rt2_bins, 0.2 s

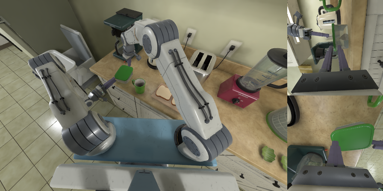R 815 139 103, 25 13 -96, -77 63 -12, 0. L 699 250 52, 79 -61 2, 2 -1 -100, 16. Camera 228 3 621, 51 2 -86, 4 -100 0

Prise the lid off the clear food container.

0 110 140 134 130 140 129 255 133 124 128 128 128 128 204
